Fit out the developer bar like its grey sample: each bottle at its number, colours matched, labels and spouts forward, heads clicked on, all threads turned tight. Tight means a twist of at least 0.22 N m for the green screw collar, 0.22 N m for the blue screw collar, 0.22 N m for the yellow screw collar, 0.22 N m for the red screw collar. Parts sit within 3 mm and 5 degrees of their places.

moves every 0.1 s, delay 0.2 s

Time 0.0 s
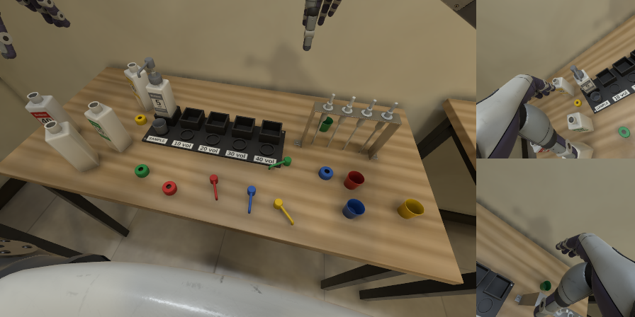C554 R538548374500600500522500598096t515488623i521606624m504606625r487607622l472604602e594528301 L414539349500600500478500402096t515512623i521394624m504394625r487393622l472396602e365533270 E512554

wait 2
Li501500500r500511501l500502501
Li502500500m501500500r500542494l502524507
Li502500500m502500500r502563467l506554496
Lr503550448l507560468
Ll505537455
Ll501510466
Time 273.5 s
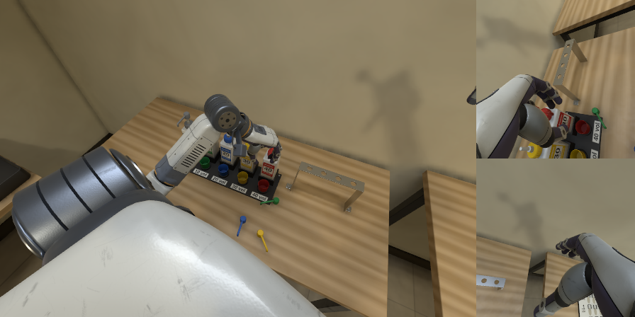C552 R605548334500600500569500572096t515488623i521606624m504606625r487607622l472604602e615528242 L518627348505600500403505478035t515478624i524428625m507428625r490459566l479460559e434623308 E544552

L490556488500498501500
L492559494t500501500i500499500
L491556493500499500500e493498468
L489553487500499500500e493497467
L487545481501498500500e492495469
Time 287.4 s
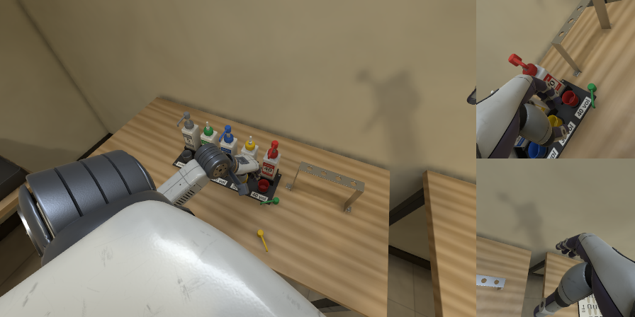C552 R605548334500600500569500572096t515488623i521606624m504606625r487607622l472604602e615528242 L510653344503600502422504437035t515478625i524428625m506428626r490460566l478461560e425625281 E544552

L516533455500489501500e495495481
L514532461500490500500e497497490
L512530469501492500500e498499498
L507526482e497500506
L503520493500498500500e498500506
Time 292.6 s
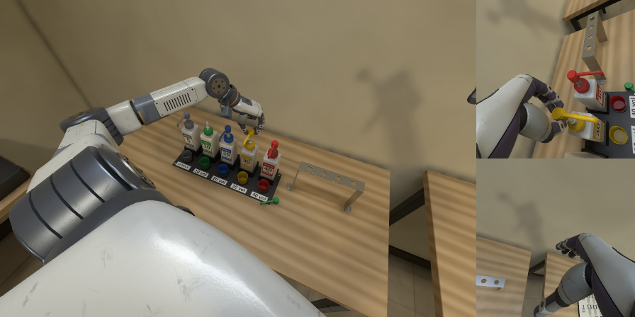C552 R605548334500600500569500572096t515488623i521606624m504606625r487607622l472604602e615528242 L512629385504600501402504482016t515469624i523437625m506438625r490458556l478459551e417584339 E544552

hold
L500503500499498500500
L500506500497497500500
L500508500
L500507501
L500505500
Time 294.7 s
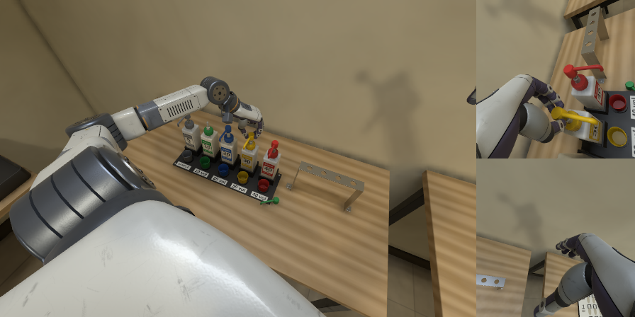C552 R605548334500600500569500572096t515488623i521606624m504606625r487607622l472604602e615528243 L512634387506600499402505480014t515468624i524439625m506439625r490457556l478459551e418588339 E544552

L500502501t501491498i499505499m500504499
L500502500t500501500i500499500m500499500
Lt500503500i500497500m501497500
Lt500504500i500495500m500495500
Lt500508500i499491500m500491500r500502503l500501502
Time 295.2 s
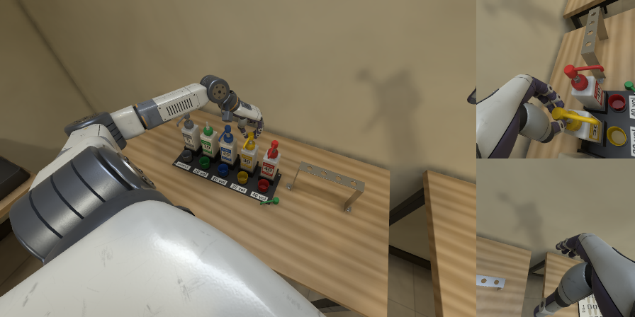C552 R605548334500600500569500572096t515488623i521606624m504606625r487607622l472604602e615528242 L512634386505600498402504480017t515470624i524438626m506438625r490457556l478459551e418587338 E544552

Lt500506500i499494500r500503504l500502505
Lm500496500r500502506l500501504
L500498500
L500488500t501500500l500500502
L502477501500499500500r500500502
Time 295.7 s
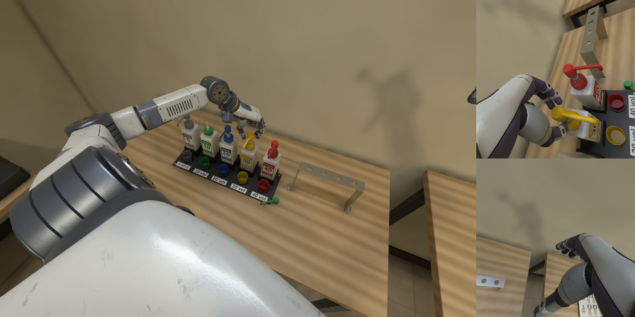C552 R605548334500600500569500572096t515488623i521606624m504606625r487607622l472604602e615528242 L512634386504600498402504480033t514477624i524429625m506429625r490460561l478460555e418587338 E544552

L509475506500496500500r500500502
L517478510500493500500r500500502l501500502
L524485511500491500500r500500502
L528491509501488500500
L531493496501485500500l500501501
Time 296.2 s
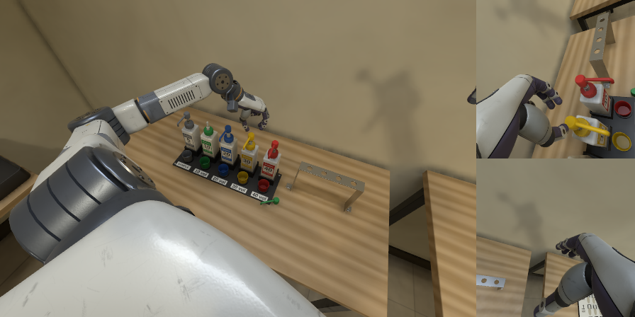C552 R605548334500600500569500572096t515488623i521606624m504606625r487607622l472604602e615528242 L515624388504600498403504474034t515477624i524429625m506429625r490460564l478460558e421586341 E544552

L532492481501484501500t500501500i500499500m500499500
L533490465501482501500
L531489453501480500500i500499500
L524490449501479500500
L516492450500480500500
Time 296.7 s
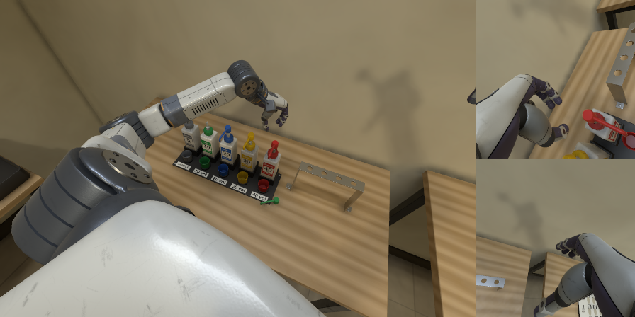C552 R605548334500600500569500572096t515488623i521606624m504606625r487607622l472604602e615528242 L532620382503600501414503449035t515478624i524428625m506428625r490460566l478461560e434592344 E544552

L507495458500484500500
L501501466500488500500t500501500
L498515473500491501500
L498530478500493501500
L498545483500495501500
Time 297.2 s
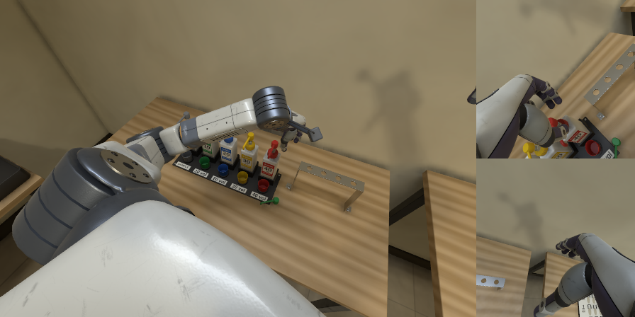C552 R605548334500600500569500572096t515488623i521606624m504606625r487607622l472604602e615528242 L539616358503600503435505424036t515478624i524428625m506428625r490460566l478461560e445602341 E544552

L499555486500496500500
L499560490500497500500
L499563493500497500500
L499562496
L499561497e495511483
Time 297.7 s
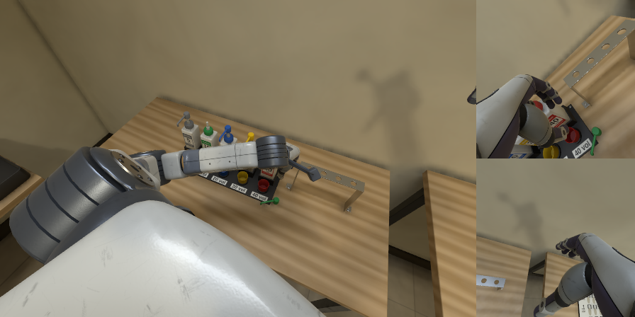C552 R605548334500600500569500572096t515488623i521606624m504606625r487607622l472604602e615528242 L538641349502600504443504418036t515479624i524428625m506428625r490460566l478461560e442612331 E544552

L499557498e498508486
L500551499
L500539500
L500526500
L499513500500499500500
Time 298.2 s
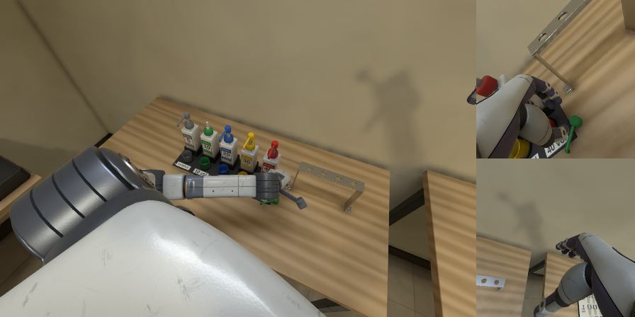C552 R605548334500600500569500572096t515488623i521606624m504606625r487607622l472604602e615528242 L538672347502600504444504417036t515479624i524428625m506428625r490460566l478461560e440618321 E544552

hold
hold
hold
hold
L501508500t500499500i500501500
L501515500500501500500t500500501
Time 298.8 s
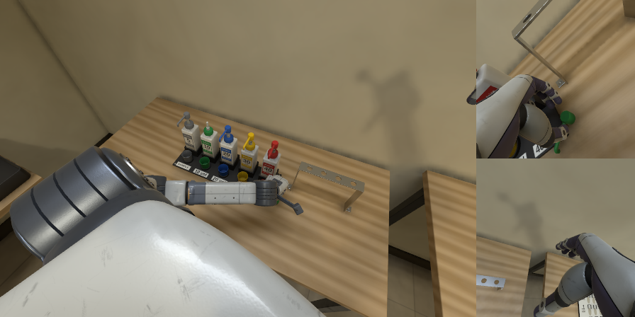C552 R605548334500600500569500572096t515488623i521606624m504606625r487607622l472604602e615528242 L538680347502600503445504417036t515479624i524428625m506428625r490460566l478461560e441620319 E544552

L501517500t501492499i500504499m500503499r500500499l501500499
L500514500t500499500i500501500m501500500r500500501l501500500
L500508500t501490498i500505499m500505499r500500499l500499499
L500502500t499502500i500499500m500500501r500500501l500500501
L500500500
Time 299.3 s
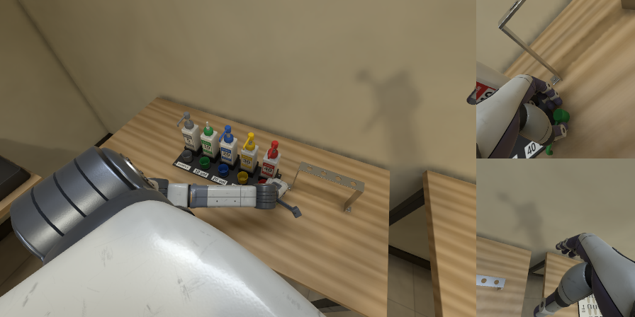C552 R605548334500600500569500572096t515488623i521606624m504606625r487607622l472604602e615528242 L538686347502600503444504417030t516475624i524431625m506429625r490460566l479461559e442621317 E544552

hold
Lt500497501i500503501m500505500
hold
Li500505500m500506500
Lt500495500i500507500m500505500
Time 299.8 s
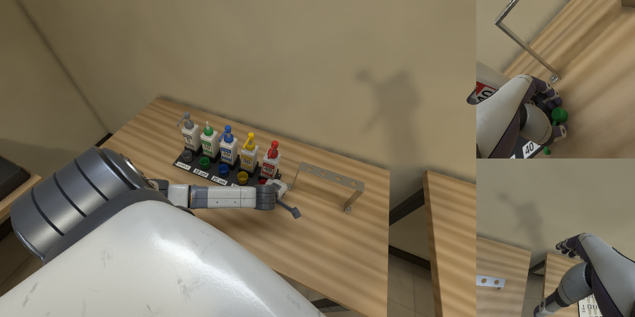C552 R605548334500600500569500572096t515488623i521606624m504606625r487607622l472604602e615528242 L538687347502600503444504417030t515475624i524430625m506431626r490460566l479461560e442621317 E544552

Lt500495500m500505500
Lt500499500i500506500m500501500
Lt500495499i500502499m500502499r500500499l500500499
Lt501489497i499504498m500505498r500500498l500499498
Lt501485495i499505498m500507497r500500497l501500497
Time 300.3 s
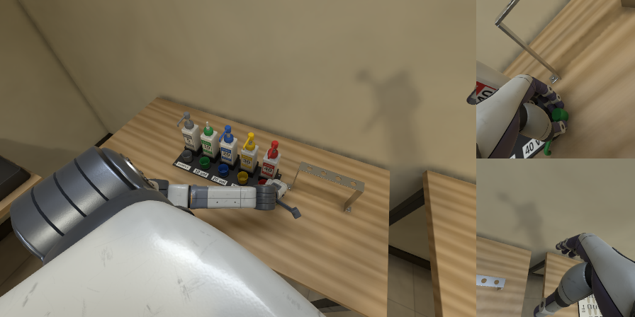C552 R605548334500600500569500572096t515488623i521606624m504606625r487607622l472604602e615528242 L538687347502600503444504417019t515471625i524438626m506437626r490460567l479461560e442621317 E544552

Lt501488497m500505498r500500497l501500497
L500498500r500500497l501500497
L500487500r500500497
L500474501t501489497m500506498r500500497l500500498e495493509
L500460501e494490514
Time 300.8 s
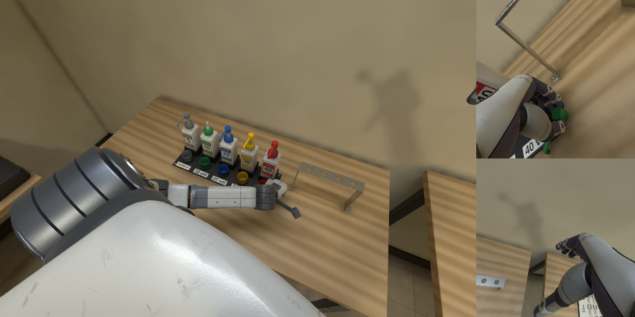C552 R605548334500600500569500572096t515488623i521606624m504606625r487607622l472604602e615528242 L538686347502600503444504417017t515470625i524438626m506437626r490460563l479461556e442621317 E544552

L499448501r500500497l500499498e494489516
L499441502500499500500m499506497l500499498e496488516
L499438504t501487496i499506498m499507497r500499498l500499498e500487518
L499438506499498500500t501485496i499507498e504487519
L498438508499498500500m500507497r499499499l500499499
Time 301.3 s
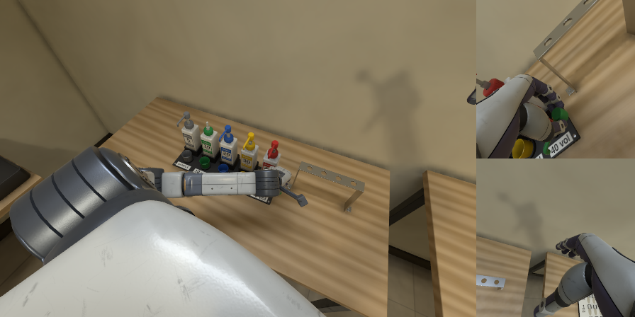C552 R605548334500600500569500572096t515488623i521606624m504606625r487607622l472604602e615528242 L538663348502600504445504417017t515470625i524438626m507437626r491460559l479460553e439616324 E544552

L497439512500497500500t502485495r499499499
L496443517500495501500i498507498l500499499
L495456522500494501500
L494471527500493500500r500499499
L490486534500491500500
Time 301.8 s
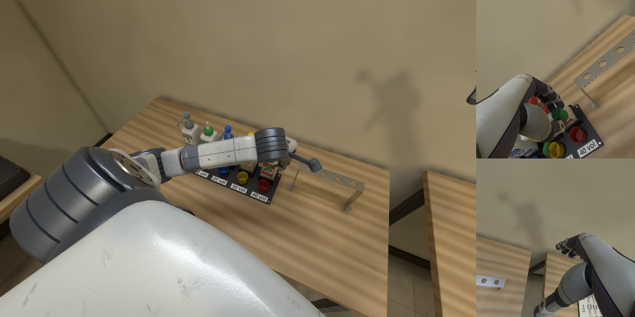C552 R605548334500600500569500572096t515488623i521606624m504606625r487607622l472604602e615528242 L536630353502600504449504414016t515469624i524438626m506437625r490459557l478459551e443610334 E544552

L485496540500489500500
L475501546500486500500e485489506
L466502549500483500500e480487505
L459502548500482500500
L456502545500483500500
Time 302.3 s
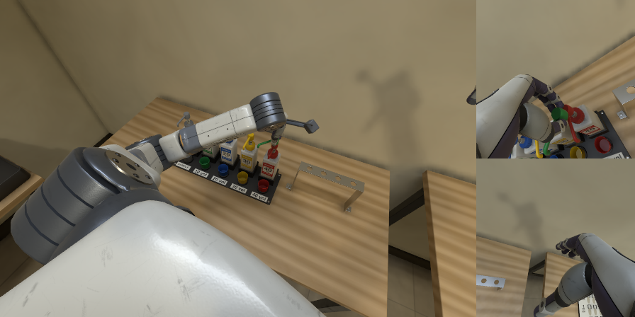C552 R605548334500600500569500572096t515488623i521606624m504606625r487607622l472604602e615528242 L529622373501600504466504406016t516469624i524438626m506437625r490458556l478458551e442604339 E544552

L453501543501483500500
L451502540501483500500
L448502536500483501500
L446502531500483501500e476485497
L446501521500483500500e473484494
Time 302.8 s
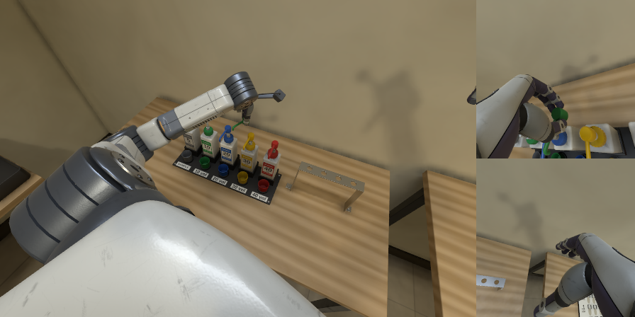C552 R605548334500600500569500572096t515488623i521606624m504606625r487607622l472604602e615528242 L505623397501600504498504400016t516469624i524438626m506437625r490458556l478458551e429598339 E544552

L449501510500485500500
L454503500501487501500
L462507495501489501500t501486496r500499499
L475511495500493500500
L488514497499497500500
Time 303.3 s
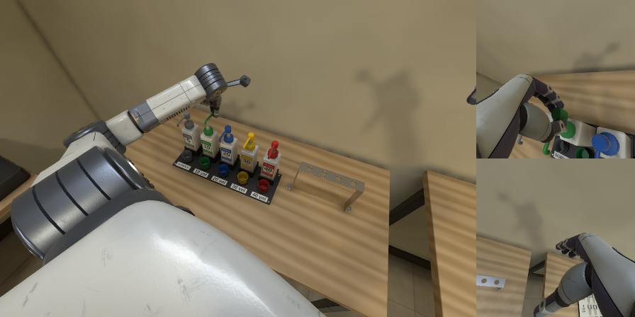C552 R605548334500600500569500572096t515488623i521606624m504606625r487607622l472604602e615528242 L477625406499600504527504404016t516469624i524438626m506437625r490458556l478458551e415591334 E544552

L496510499
hold
hold
L500500500
L500500500501499500500
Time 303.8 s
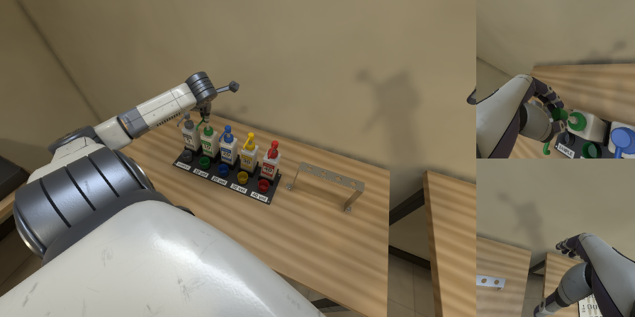C552 R605548334500600500569500572096t515488623i521606624m504606625r487607622l472604602e615528242 L470629405499600503534503406016t516469624i524438626m506438625r490457556l478458551e411591330 E544552

L502502499502498501500
L504504499502497501500
L503506500
L501508500
hold
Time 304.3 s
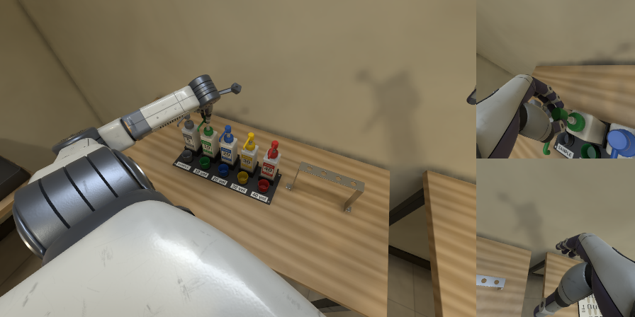C552 R605548334500600500569500572096t515488623i521606624m504606625r487607622l472604602e615528242 L470630405498600505536506407016t516469624i524438626m506438625r490457556l478458551e412592330 E544552

L500502499
hold
L500502500
Lt501482495i499509497m499509497r500500501
Lt502472489i498515495m499514494l500500501
Lt503467485i497517493m499516492
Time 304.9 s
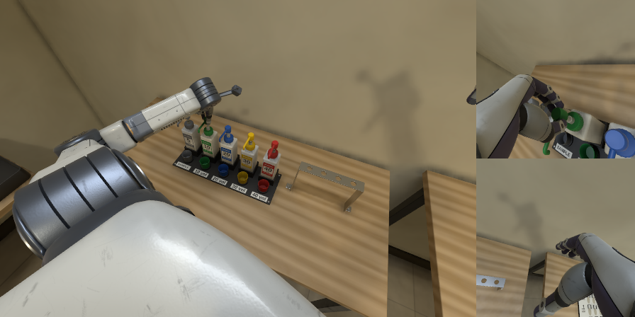C552 R605548334500600500569500572096t515488623i521606624m504606625r487607622l472604602e615528242 L471632405498600506537506407016t515469624i524438626m506438625r490457556l478458551e413593330 E544552

L500507500t504466485i497518493m500517492
L500512500r500500499l501500500
L499515500
L499518500
L499517500
